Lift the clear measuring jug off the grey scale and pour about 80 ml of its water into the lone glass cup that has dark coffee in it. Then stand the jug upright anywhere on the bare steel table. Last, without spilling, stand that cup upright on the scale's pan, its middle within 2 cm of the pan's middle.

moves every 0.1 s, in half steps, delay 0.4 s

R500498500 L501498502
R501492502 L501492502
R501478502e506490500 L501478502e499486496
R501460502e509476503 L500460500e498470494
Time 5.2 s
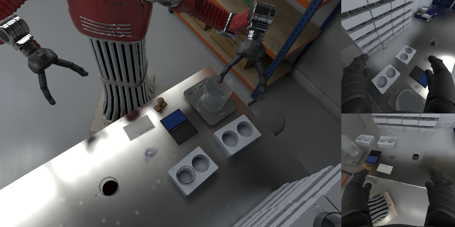C563 R421697380560566455437505423126t518426647i518574647m482574647r482426647e322699438 L571685379480560422403501526126t518574647i518426647m482426647r482574647e579713476

R501448502e509464503 L501450502e501458496
R501444502e508462500 L499446503e503454495
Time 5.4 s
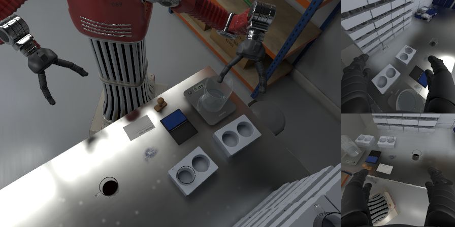C563 R421697380560566455437505423126t518426647i518574647m482574647r482426647e322699438 L571684379480560422403501526126t518574647i518426647m482426647r482574647e579713475

R500450500e507462502 L500450500e503456497
R500456500e506466505 L500454500e500458500
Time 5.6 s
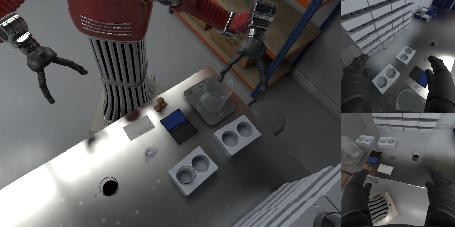C563 R421692380560566455437505423126t518426647i518574647m482574647r482426647e324696438 L571680379480560422403501526126t518574647i518426647m482426647r482574647e579710475

R500464500e505470509 L500464500e495464504
R500480500e503482510 L500480500e493478504
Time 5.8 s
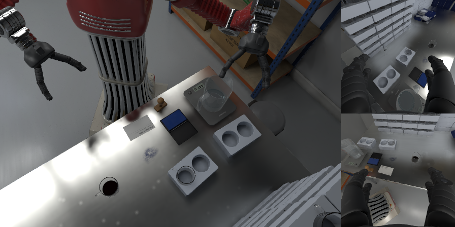C563 R421686380560566455437505423126t518426647i518574647m482574647r482426647e325692438 L571674379480560422403501526126t518574647i518426647m482426647r482574647e579704474

Re502496506
hold
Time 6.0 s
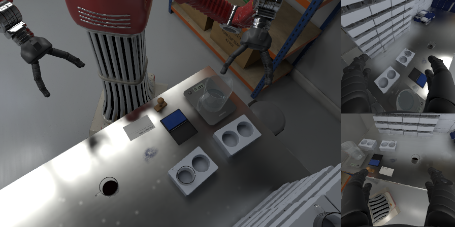C563 R421682380560566455437505423126t518426647i518574647m482574647r482426647e325688438 L571669379480560422403501526126t518574647i518426647m482426647r482574647e579699474

hold
R501496502
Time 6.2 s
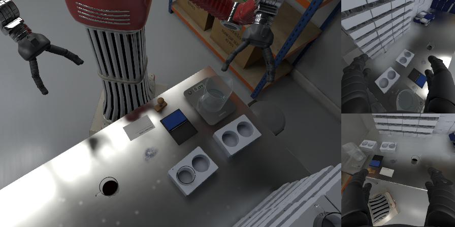C563 R421679380560566455437505423126t518426647i518574647m482574647r482426647e326685439 L571667379480560422403501526126t518574647i518426647m482426647r482574647e579697474

hold
Le504492511
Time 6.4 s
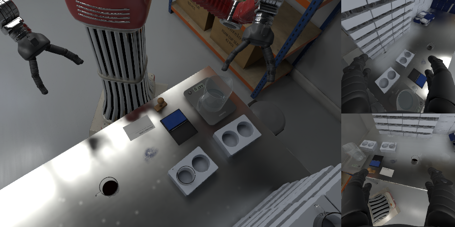C563 R421680380560566455437505423126t518426647i518574647m482574647r482426647e326686439 L571667379480560422403501526126t518574647i518426647m482426647r482574647e579697474

Le510480526
Le515472535
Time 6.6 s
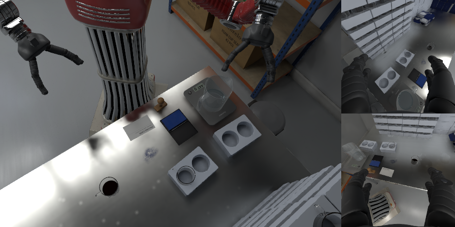C563 R421680380560566455437505423126t518426647i518574647m482574647r482426647e326686439 L571667379480560422403501526126t518574647i518426647m482426647r482574647e579697474

Le516470537
Le513468536
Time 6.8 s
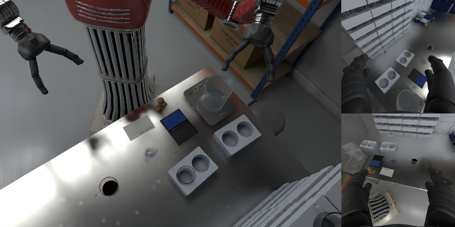C563 R421679380560566455437505423126t518426647i518574647m482574647r482426647e326685439 L571667379480560422403501526126t518574647i518426647m482426647r482574647e579696475

Le513466536
Le513466534
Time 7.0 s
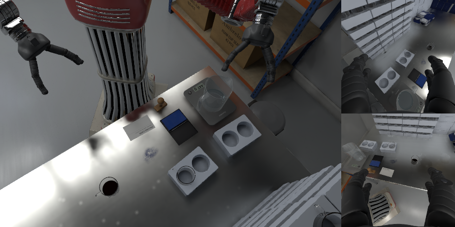C563 R421680380560566455437505423126t518426647i518574647m482574647r482426647e326686439 L571667379480560422403501526126t518574647i518426647m482426647r482574647e581693479

Le510466532
Le510464531
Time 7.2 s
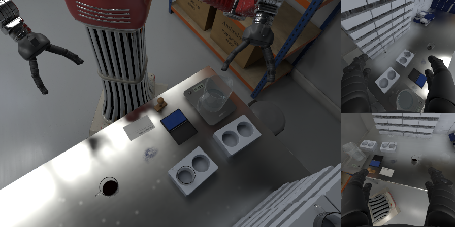C563 R421679380560566455437505423126t518426647i518574647m482574647r482426647e326686439 L571667379480560422403501526126t518574647i518426647m482426647r482574647e582689483

Le509464529
Le508464527
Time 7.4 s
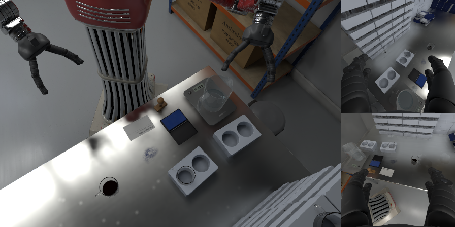C563 R421680380560566455437505423126t518426647i518574647m482574647r482426647e326686439 L571667379480560422403501526126t518574647i518426647m482426647r482574647e584686486

Le507466523
L501500497496502499500
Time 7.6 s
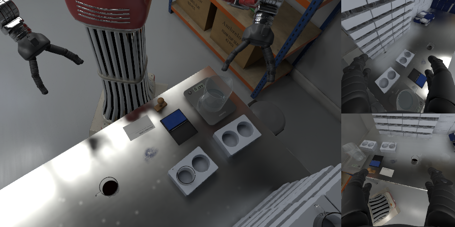C563 R421679380560566455437505423126t518426647i518574647m482574647r482426647e326685439 L571667379480560422403501526126t518574647i518426647m482426647r482574647e585682490

L503504495493504498500e492516502
L503526491487506498500
